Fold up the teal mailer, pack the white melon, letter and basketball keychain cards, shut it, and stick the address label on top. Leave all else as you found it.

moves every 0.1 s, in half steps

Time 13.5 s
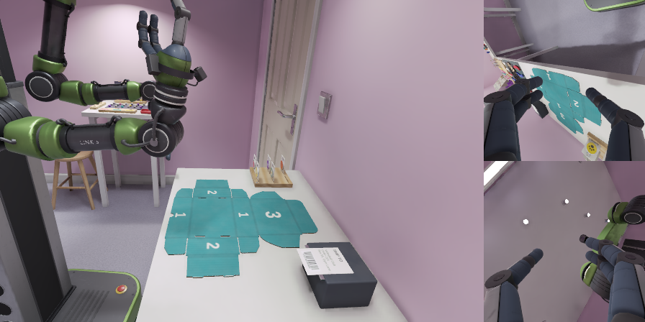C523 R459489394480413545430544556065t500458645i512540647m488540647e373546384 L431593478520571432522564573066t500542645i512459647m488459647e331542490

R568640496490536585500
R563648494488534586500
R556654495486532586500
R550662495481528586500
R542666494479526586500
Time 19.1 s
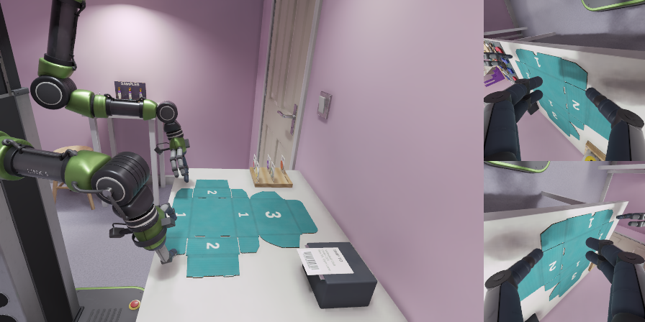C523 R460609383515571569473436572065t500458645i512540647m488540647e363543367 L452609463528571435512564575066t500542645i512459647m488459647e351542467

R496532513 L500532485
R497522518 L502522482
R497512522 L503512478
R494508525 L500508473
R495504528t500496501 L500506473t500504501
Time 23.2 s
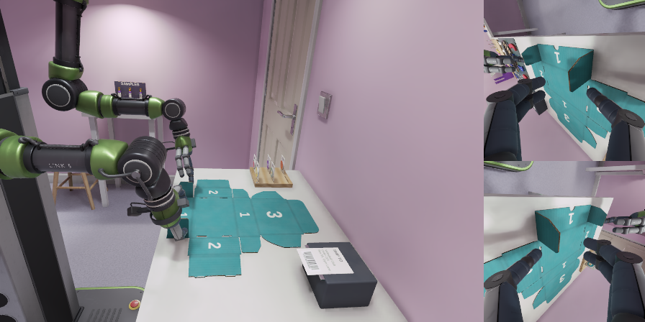C523 R467601395510567574475430567064t500456645i512537646m488537646e369545363 L461602453524567430511570570064t500544646i512463646m488463646e358544472

R654486443488502526500t500502500i500503500m500503500 L637486591506498529500t500498500i500497500m500497500
R662502458487500527500t500503500 L647502580506498529500
R663518474487500527500t500499500i500506500m500506500 L654518565506500529500t500501500i500494500m500494500
R661534488488502526500 L654534550506500527500i500496500m500496500
R651540499489502522500 L645540539505500525500t500501500
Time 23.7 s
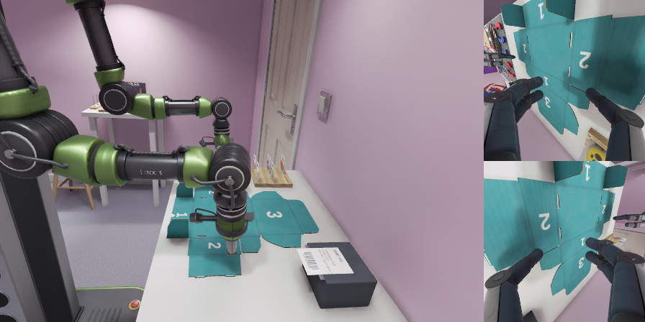C523 R499605387497573569488431572065t500458645i512540647m488540647e408545364 L491605467511573432497568573065t500542645i512460646m488460646e396546477

R608530502491502516500 L604530524
R558516501 L557516512503498509500
hold
hold
R496498501
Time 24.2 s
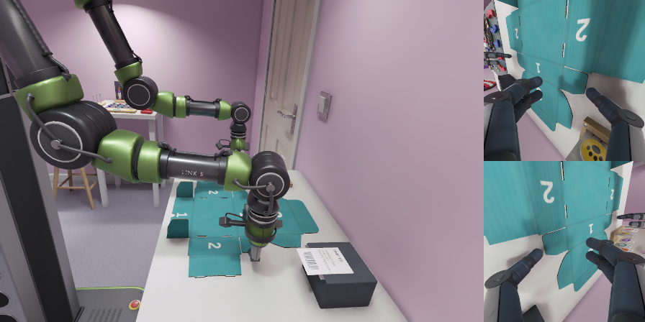C523 R510608387493574567493433574066t500458645i512541647m488541647e426540364 L501608469507574433492567574066t500542645i512459646m488459646e414541479

hold
hold
hold
hold
R502498501 L502500501
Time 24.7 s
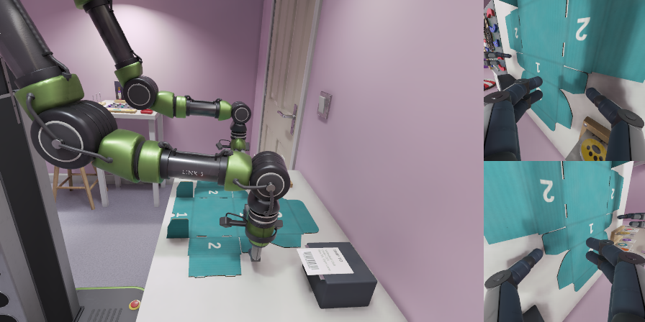C523 R510608388493574566493433574066t500458645i512541647m488541647e427540364 L502608469507574433492567574066t500542645i512459646m488459646e414541479

R506500502 L506502502
R507510504 L507510498
R503520509 L504518493
R500528513 L502526488
R498528514 L500528485
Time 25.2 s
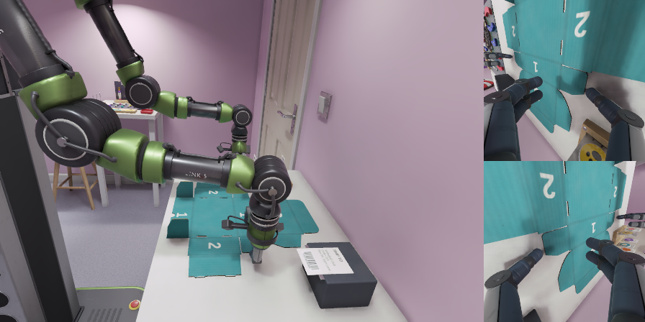C523 R511611389493574566493433574066t500458645i512541647m488541647e428539364 L503611468507574433492567574066t500542645i512459646m488459646e416540479

R497520518 L501520484
R493510521 L500510479
R492506525 L500506473
R494504527 L501504471
R495498522 L501498477t500503501
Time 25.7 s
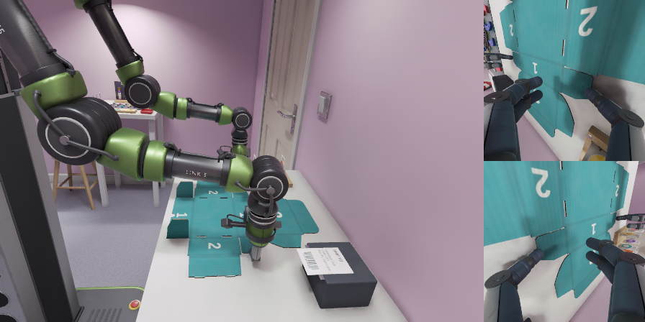C523 R511612393494575566493434575066t500458645i512541647m488541647e429539365 L503612464507575434492566575066t500542645i512459646m488459646e417539478

R495490517t500497501 L499490483t500503501
R496482513 L500484485
R496476513t500501501 L500476485
R496466513t500504500 L498466485t500497500
R495460517t500507500 L497458482t500494500
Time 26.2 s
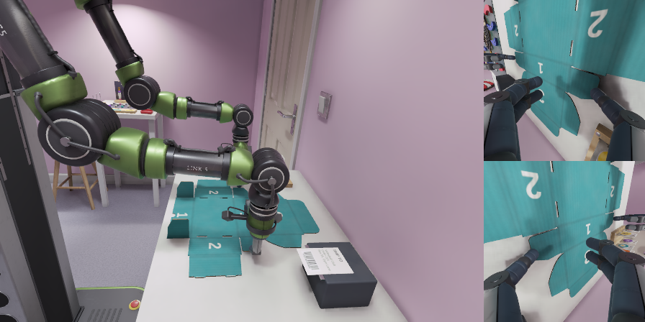C523 R511608395493575566493434575073t500451646i512541647m488541647e428540366 L504608462507575434492566575074t500550645i512459646m488459646e416540477

R492456525t500509500 L498456474t500491500
R492456533t500511500 L500456466t500489500
R491460543t500513500 L502460454t500487500
R490468553506498500500t500508500i500497500m500497500 L504468447494502500500t500492500i500503500m500503500
R490486560514498502500 L504486440485502500500
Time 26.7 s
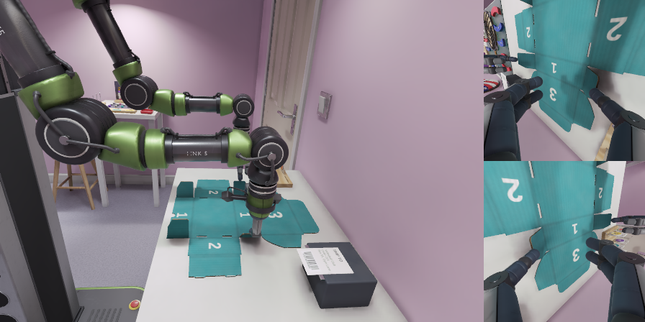C523 R510600399494576564492435576071t500453645i512541647m488541647e426540368 L504600458507576436492565576071t500547645i512459646m488459646e415540476

R489504562522498503500t500506501i500495500m500495500 L505504439478502497500t500493501i500505500m500505500
R491524556526500504500t500506501i500496500m500496500 L503524442473500498500t500494501i500505500m500505500
R491538548525500506500t500504501i500495500m500495500 L502538453473500498500t500496502i500505500m500505500
R493544536524500505500t500497502i500495500m500495500 L501546463475500499500t500503502i500505500m500505500
R493548529522500505500t500499502i500495500m500495500 L501548471480500498500t500501502i500505500m500505500
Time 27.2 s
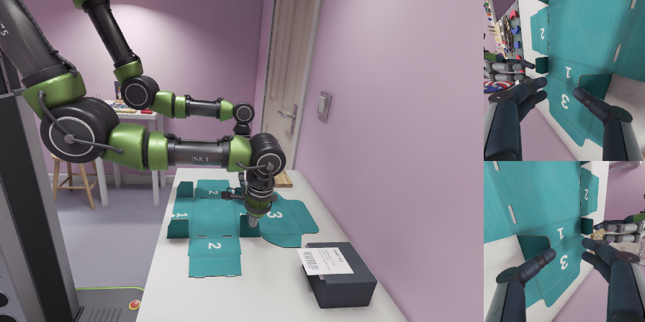C523 R509602410492567574493426567038t500479642i512534647m488534647e427540369 L505602447508567426494575566038t500521643i512466646m488466646e416540475

R493550521518500502500t500503500i500489498m500489498 L498550479482500498500t500497500i500511498m500511498
R494544519516500501500t500516496i500486497m500486497 L500544479484500497500t500501501i500503500m500503500
R493546517515500500500t500518494i500484496m500484496 L497546482486500498500t500501500i500501500m500501500
R493544515t500490503i500502501m500502501 L497544484t500507502i500499501m500499501
R497532510506500500500t500481505 L497534491494498498500t500506502
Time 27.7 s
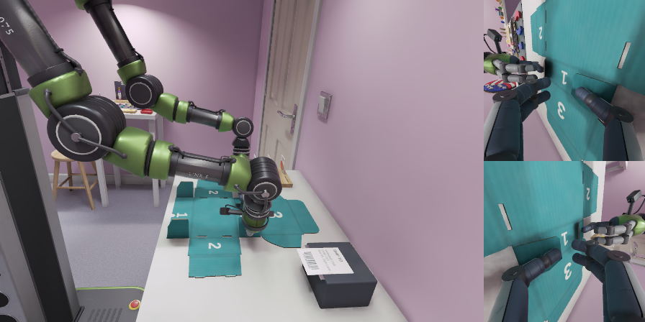C523 R508612414491558581494419558022t500482643i512521645m488521645e430538369 L505612443508558419494581558038t500526645i512471646m488471646e419539475

R497514503t500477506i500509503m500509503 L499514497498498499500t500506501
R492484493494500498500t500484502 L497482510503500503500
R481462488486500498500t500493502i500501501m500501501 L497454524512500508500i500501500m500501500
R458458495477502493500t500503500i500497500m500497500 L497448543525502514500t500507501
R436462511472502489500t500515497i500492498m500492498 L495458555539502516500t500499501i500503500m500503500
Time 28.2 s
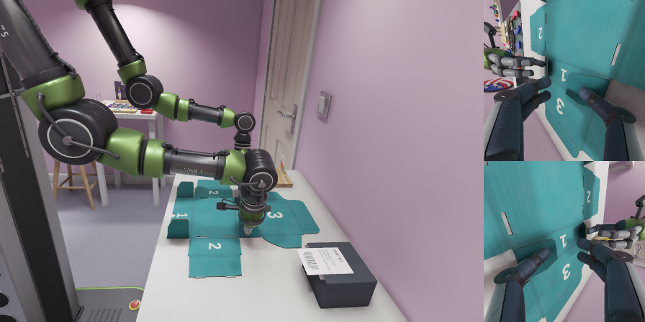C523 R505608413493564577492423563037t500472646i512526647m488526647e425540369 L505608447505564424491577564042t500532646i512472646m488472646e419539475

R420480529471502487500t500524492i500485495m500485495 L493480548550504520500t500492498i500505499m500505499
R417494545473500487500t500523491i500483495m500483495 L496494532559504520500t500482495i500511497m500511497
R423510558479500487500t500522490i500482494m500482494 L499504516561506519500t500474490i500519494m500519494
R433520565482500490500t500512496i500489497m500489497 L500510506558506516500t500500501i500500501m500500501
R439528569484502491500t500485509i500508505m500508505 L499512504548504513500t500507504i500495503m500495503
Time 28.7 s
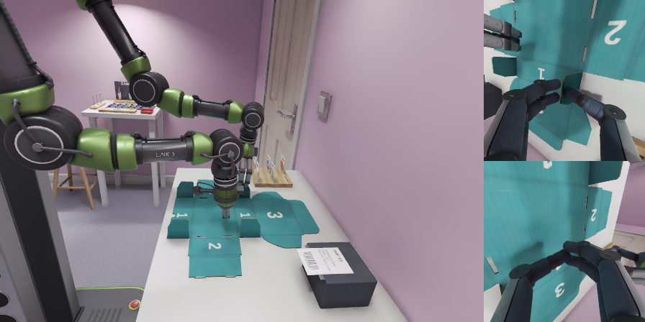C523 R491609423499576565487436576000t500499637i512507641m488507641e409545370 L505608453494588453486546588014t500514642i512484644m488484644e425536471

R443530568486502491500t500483509 L496510505537504509500t500502503i500499502m500499502
R451536556490502493500t500484507 L495510509529504507500t500486495i500512497m500512497
R465540539494500494500 L493508510524504505500t500500501i500502500m500502500
R480544517 L494506506516502503500t500499500i500502500m500502500
R491546501498500499500 Lt500491497i500508498m500508498
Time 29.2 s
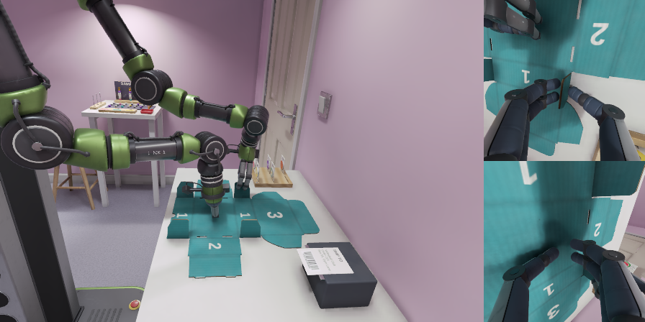C523 R484616432503580560485441580017t500483645i512517647m488517647e405546372 L504610455490595469486529595012t500514643i512486645m488486645e428534467

R497534495 Lt500480490i500516494m500516494
Rt500494503 Lt500502502i500499501m500499501
R496520501t500489505 Lt500512505i500492503m500492503
Rt500485507 Lt500514506i500491504m500491504
Rt500482507 L499500502t500508503i500495502m500495502
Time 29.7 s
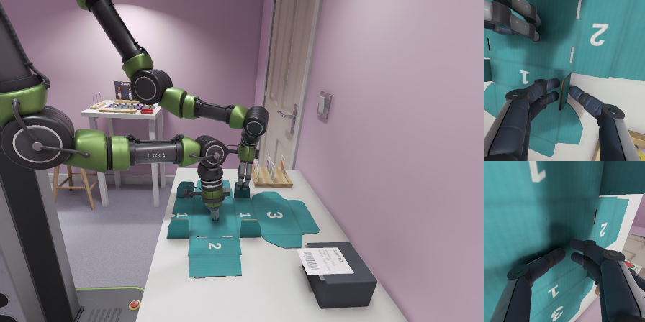C523 R484619431503581559485442580007t500493640i512517647m488517647e405546372 L504610455490595471486528595017t500518646i512484647m488484647e428533467

Rt500479508 Lt500501500i500499500m500499500
Rt500476508
Rt500474509
Rt500472509
Rt500470509
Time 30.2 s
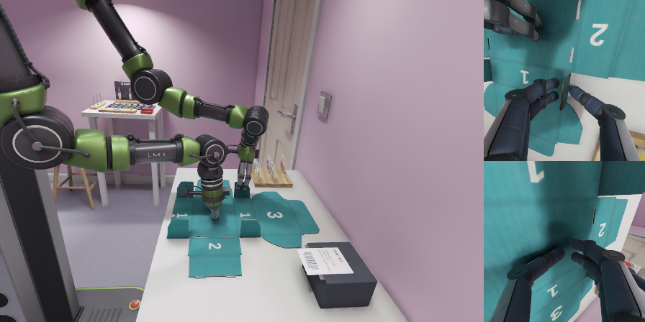C523 R484618431503581559485442580009t500492642i512517647m488517647e405546372 L504610455490595471486528595016t500517645i512484646m488484646e429533467

Rt500468508
Rt500466508
Rt500465508
Rt500464507
Rt500463507
Rt500462507
Rt500461506 Lt500496500i500505500m500505500
Rt500460506
Rt500460506 L500502500t500496500
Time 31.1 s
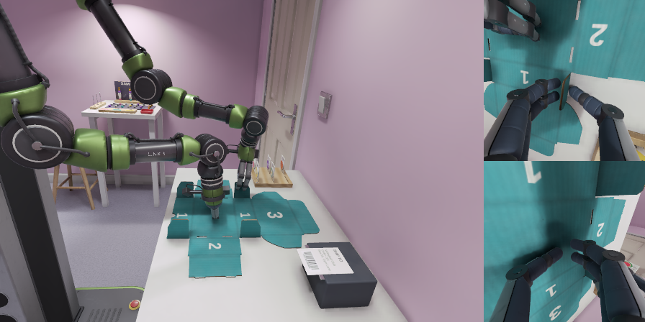C523 R484617431503580560485441580012t500489643i512517647m488517647e406546372 L503610455490595471486528595011t500515645i512487647m488487647e429533467

Lt500495500i500505500m500505500
Li500505500m500505500
L502502501t500495500i500505500m500505500
Lt500495500i500505500m500505500
Lt500498499i500501499m500502499
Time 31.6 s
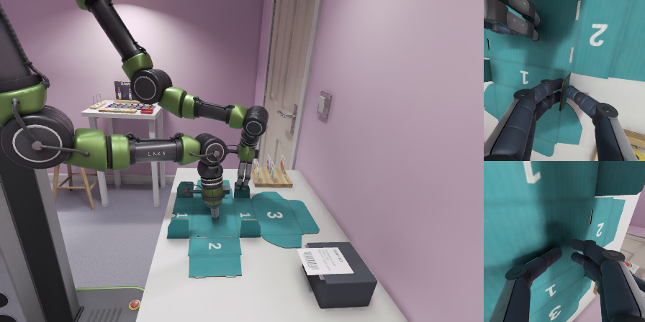C523 R484617431503580560485441580012t500488643i512517647m488517647e406546372 L503610455490595471486528595000t500510646i512492647m488492647e429533467

L496500499501500490500t500494496i500505497m500505497
L486494498505500470500t500490494i500508495m500509495
L472492495507500452500t500488494i500509496
L460490494508500440500
L452494493508500435500
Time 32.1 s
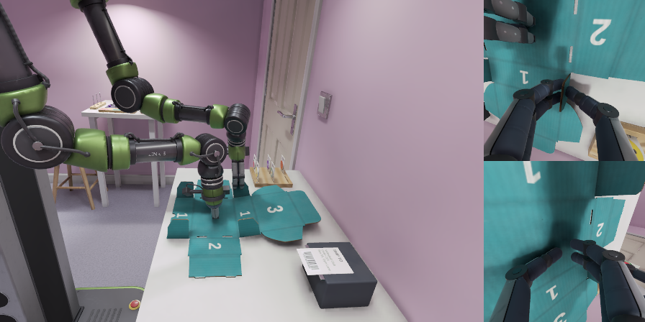C523 R484617431503580560485441580012t500488643i512517647m488517647e406546372 L500609455514596474493527596000t500509644i512493646m488493646e413541468

L447498494508500435500
L441508494506500439500
L435520492506500447500
L435532492504502459500
L441542494
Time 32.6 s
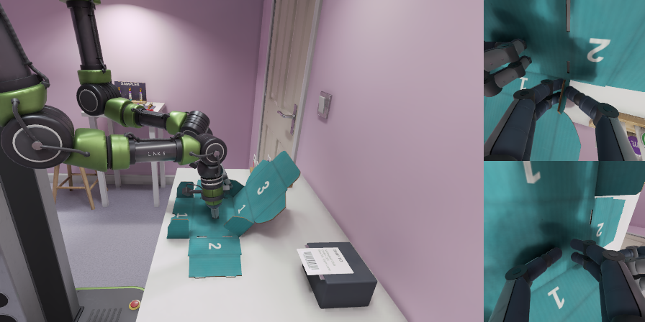C523 R484617431503580560485441580012t500488643i512517647m488517647e406546372 L491611453549584477503524597000t500508644i512493646m488493646e383547473

L453546496
L467546498
L478540497t500491496i500509496m500510496
hold
hold
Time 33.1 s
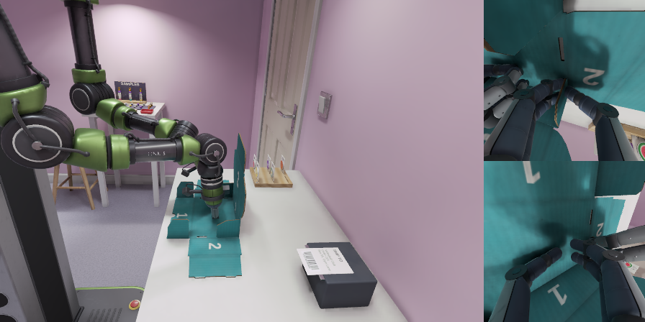C523 R484617431503580560485441580013t500488643i512517647m488517647e406546372 L486617453552582477505524597000t500508644i512493647m488492646e377547475

hold
hold
Lt500496498i500505497m500505498
Lt500499500i500500501m500501500
Lt500501500i500498500m500498500
Lt500503500i500497500m500497500
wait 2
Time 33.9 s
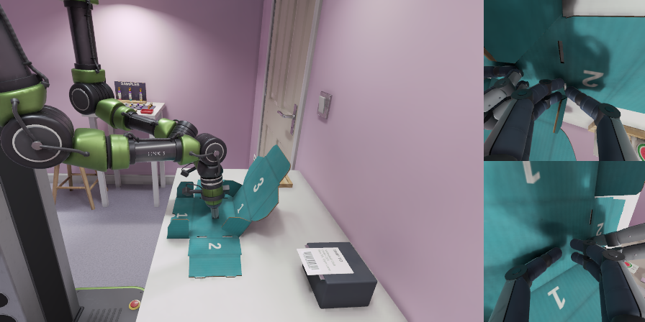C523 R484617431503580560485441580013t500488643i512517647m488517647e406546372 L485617453551583477505524597003t500510644i512491646m488490646e377547475

Lt500501500i500496501m500497500
Lt500501500i500495501
Li500495501m500498500
Li500495501
L490502499500500500500t500504500i500490501m500496500
L472490495501500498500t500505501i500489502
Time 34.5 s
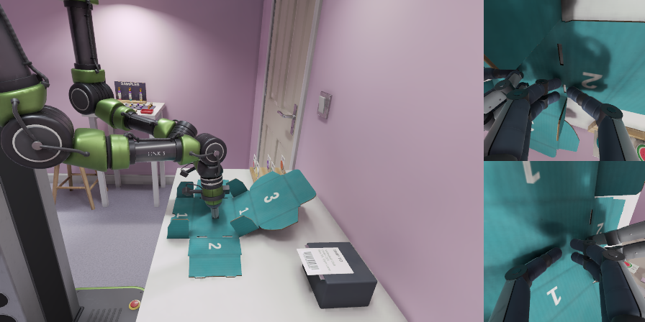C523 R484617431503580560485441580013t500488643i512517647m488517647e406546372 L484617453551583477505524597011t500513644i512484646m488486646e376547475

L454478494502500494500t500509501i500487501m500494500
L442470490502500494500t500507501i500496500m500495500
L436470490500500492500t500505501
L434474490500500492500i500502500
L432482491500500492500i500503500
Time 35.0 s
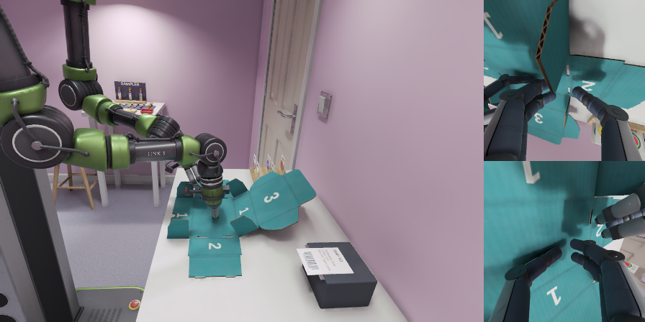C523 R484617431503580560485441580013t500488643i512517647m488517647e406546372 L472612451555580478506523597025t500521645i512478647m488480646e365546480

L430488491500500492500i500502500
L432494491500500494500t500498499m500501500
L439496494500500494500t500493498i500504499m500504499
L451498495t500499500i500501500m500499500
L465500497t500496499i500504499m500503499
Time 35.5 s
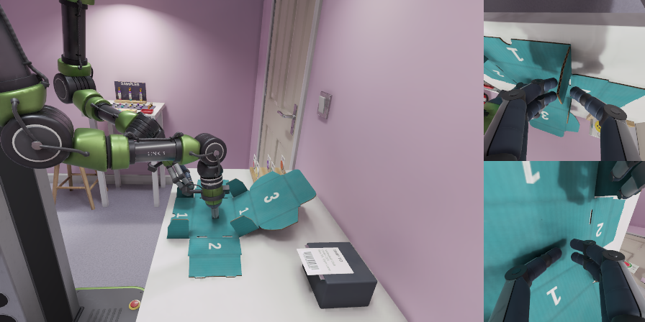C523 R484617431503580560485441580013t500487643i512517647m488517647e406546372 L459610450559578478506523597020t500518645i512481646m488481646e355543489

L479502500t500500501i500503500m500502501
Lt500497501i500504500m500503501
L500504500500500500500i500504501m500503501
Lt500496500i500504500m500505500
L504504499t500495500i500505500m500505500
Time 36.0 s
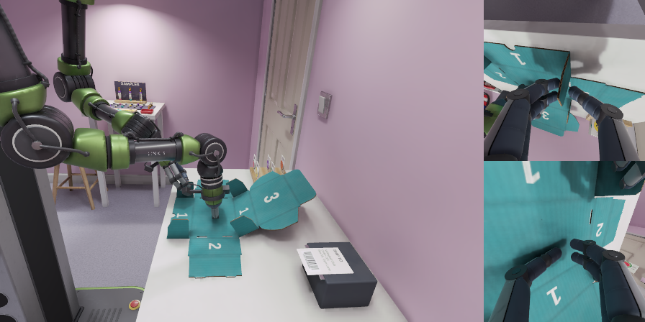C523 R484617431503580560485441580013t500487643i512517647m488517647e406546372 L457610450559578478507523597011t500514645i512486647m488486647e354542491

Lt500495500i500505500m500505500
Lt500496500i500505500m500505500
Lt500495500i500505500m500505500
L508498500499500510500t500495500i500505500m500505500
L520492504497500530500t500499500i500501500m500501500
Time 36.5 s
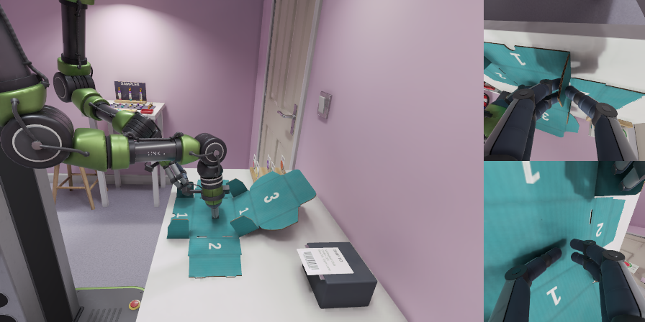C523 R484617431503580560485441580013t500487643i512517647m488517647e406546372 L457610450557579478506523597000t500509646i512491648m488492647e354542491

L532488504496500547500t500495497i500505497m500505497
L545490504494500559500t500489494i500510495m500509495
L553492504493500563500t500486493i500512494m500511495
L557496505491500562500
L563504505492500558500i500512495
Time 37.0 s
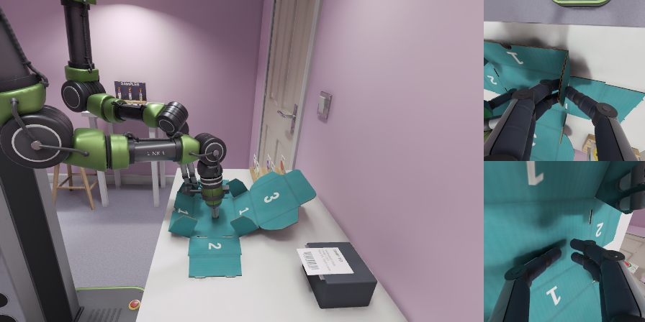C523 R484617432503580560485441580013t500487643i512517647m488517647e406545372 L463609451527593476497526596000t500507644i512492646m488493646e369546478

L569516507492500552500
L567528506494500538500m500511495
L561538506
L546542506499500510500
L536542505t500490496m500513494
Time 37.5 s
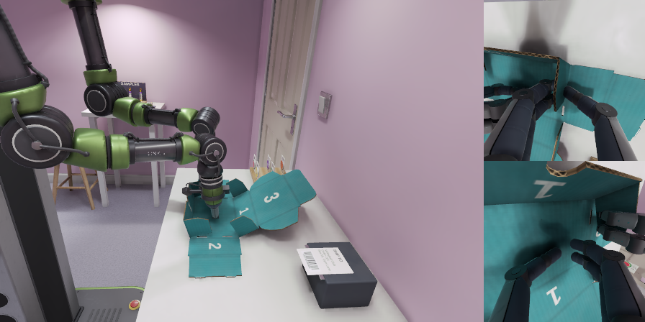C523 R484617432503580560485441580013t500487643i512517647m488517647e406546372 L473614452503596472490528596000t500506643i512491647m488491647e390546471

L524534503
L516524501
hold
hold
hold
R496506501
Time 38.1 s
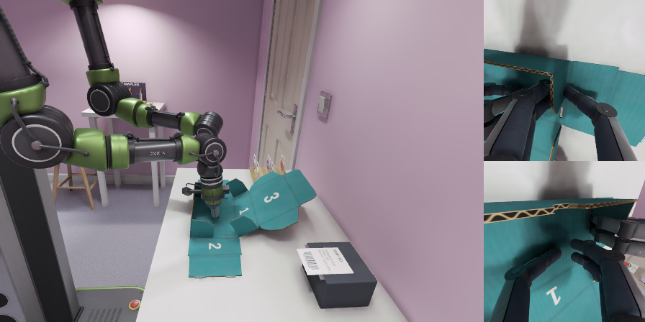C523 R484617432503580560485441580013t500487643i512517647m488517647e406546372 L475617452502596472490528596000t500505643i512491647m488491647e393546471

R494484505 Lt500492496i500514494m500514493
R494464505
R496448499
R499434491t500476501
R502424482501498498500t500487499i500502500m500502500
